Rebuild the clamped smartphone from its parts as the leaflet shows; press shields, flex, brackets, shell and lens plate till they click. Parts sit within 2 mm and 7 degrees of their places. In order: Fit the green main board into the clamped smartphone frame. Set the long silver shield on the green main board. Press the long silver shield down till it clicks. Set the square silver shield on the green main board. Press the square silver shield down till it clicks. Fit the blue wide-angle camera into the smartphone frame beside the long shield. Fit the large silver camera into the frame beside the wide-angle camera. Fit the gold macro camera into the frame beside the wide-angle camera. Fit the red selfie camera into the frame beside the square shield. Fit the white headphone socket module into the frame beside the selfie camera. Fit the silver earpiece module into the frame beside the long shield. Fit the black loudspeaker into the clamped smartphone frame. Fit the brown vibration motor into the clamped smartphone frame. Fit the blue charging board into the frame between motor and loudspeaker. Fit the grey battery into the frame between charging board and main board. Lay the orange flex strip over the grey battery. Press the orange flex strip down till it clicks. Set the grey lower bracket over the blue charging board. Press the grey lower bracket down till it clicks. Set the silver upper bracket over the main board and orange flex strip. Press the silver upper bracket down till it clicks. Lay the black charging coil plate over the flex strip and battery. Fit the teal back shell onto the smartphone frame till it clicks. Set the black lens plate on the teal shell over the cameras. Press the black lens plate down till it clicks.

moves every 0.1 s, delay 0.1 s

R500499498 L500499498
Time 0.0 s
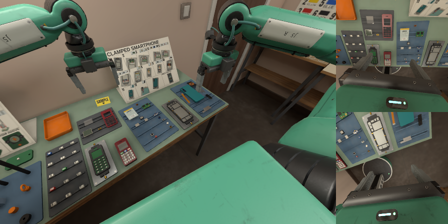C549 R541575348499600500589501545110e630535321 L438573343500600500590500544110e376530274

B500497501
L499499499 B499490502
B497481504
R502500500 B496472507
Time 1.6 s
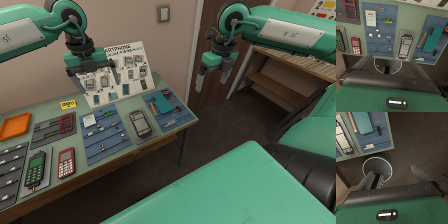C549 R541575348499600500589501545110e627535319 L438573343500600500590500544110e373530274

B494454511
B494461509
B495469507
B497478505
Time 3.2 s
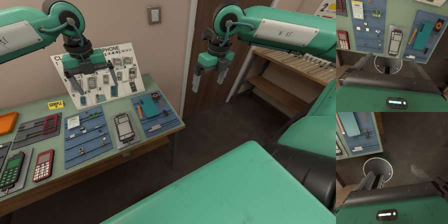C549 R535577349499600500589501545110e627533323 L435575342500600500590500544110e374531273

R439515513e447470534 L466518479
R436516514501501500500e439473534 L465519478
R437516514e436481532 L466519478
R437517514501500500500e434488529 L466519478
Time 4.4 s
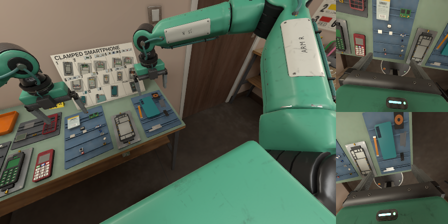C549 R481592361500600500590500544110e572517349 L405592324500600500590500544110e353543246

R500499499
hold
R501498498 L501498499
hold
hold
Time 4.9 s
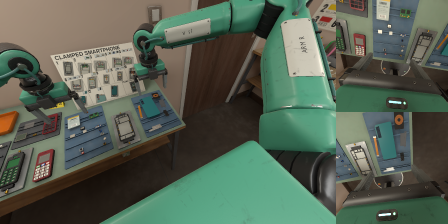C549 R481592361500600500590500544110e573517349 L405592324500600500590500544110e353543247

hold
L497511510500500500460
L495523522500499500460
L493531531500499500460
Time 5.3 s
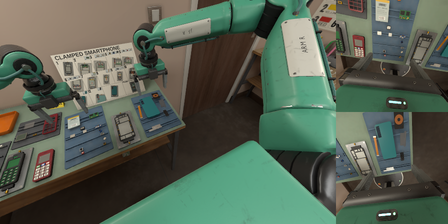C549 R481592361500600500590500544110e573517349 L404596327500600500590500544100e354544248

L492535535500499500465
L492536536501499500500e514517526
L492537536501498500500e516517527
L492537537e518519527
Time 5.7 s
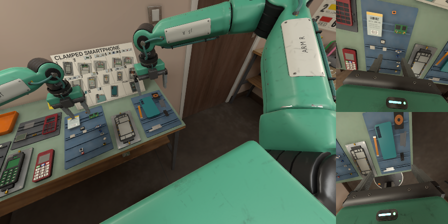C549 R481593361500600500590500544110e573517349 L400614345501600499588499547054e360553261

L492537537501499501500
L492533533501499501500
L494526526
L497519514
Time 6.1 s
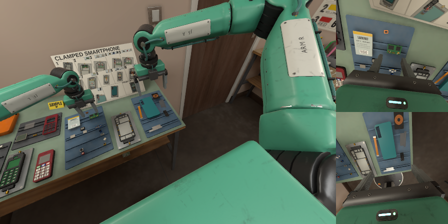C549 R481593361500600500590500544110e573517349 L397627358501600499588500548054e367559269

L499512504
L499505500
L500501499501499500500
L501499499
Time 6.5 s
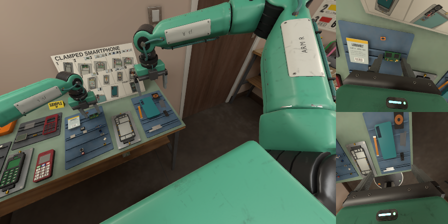C549 R481593361500600500590500544110e573517349 L397632360500600500588500548054e369563272

hold
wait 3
L500498498
hold
hold
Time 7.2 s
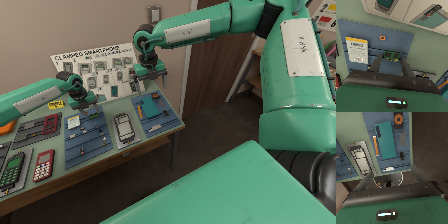C549 R481593361500600500590500544110e573517349 L397632360500600500587500549054e369563272

hold
L500503499
L500506500
L501506500
L501503499
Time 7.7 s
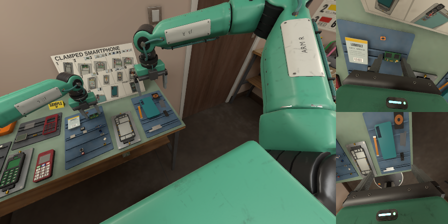C549 R481593361500600500590500544110e573517349 L397634360500600500587500549054e370564272

L500501499
hold
hold
L501499499500500500488
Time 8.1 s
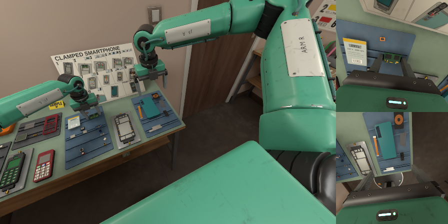C549 R481593361500600500590500544110e573517349 L397635360500600500587500549054e370564272

hold
hold
L500499499
hold
L500500499
L500501499
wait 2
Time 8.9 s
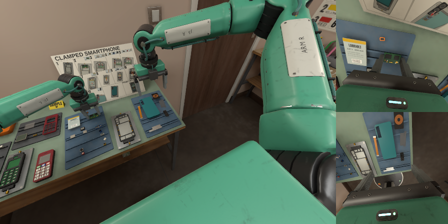C549 R481593361500600500590500544110e573517349 L397635361500600500587500549047e370564272

L500488499
L503476498
L518476496500501500500
L535486492
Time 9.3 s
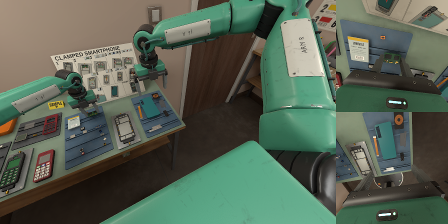C549 R481593361500600500590500544110e573517349 L398629360500600500587500549047e369562272

L549493490500502500500
L557497489500502500500
L559499489500502500500
L558501489500502500500
